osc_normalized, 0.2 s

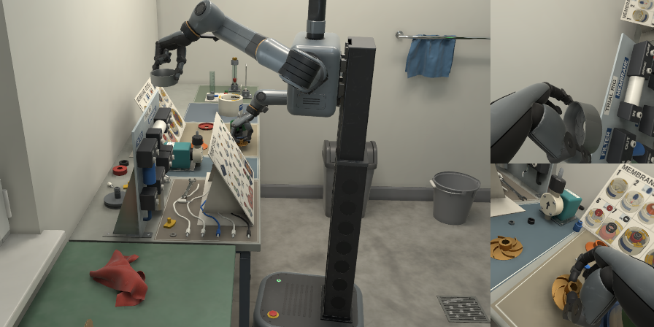R 361 -320 34, -7 16 -99, 94 33 -1, 6, tips 17 30 107, 25 60 109, 6 44 65, -13 41 57. L 492 336 515, 22 37 -90, -92 38 -7, 51, tips 17 -2 124, 28 -95 125, 6 -45 63, -14 -43 56. Base. Camera -4 1917 949, 14 -90 -41, -99 -16 1

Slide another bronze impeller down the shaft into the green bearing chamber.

[0.011, -0.026, 0.252, 0.000, 0.000, 0.000, 1.00, 0.000, 0.000, 0.000, 0.000, 0.000, 0.000, 0.000, 0.003, -0.010, 0.000, 0.000, 0.000, 0.000, 0.000, 0.000, 0.000, 0.000, 0.000, 0.25, 0.000, 0.000, 0.000, 0.000, 0.000, 0.000, 0.000, 0.000, 0.000, 0.000, 0.000, 0.000, 0.000, 0.000, 0.000]
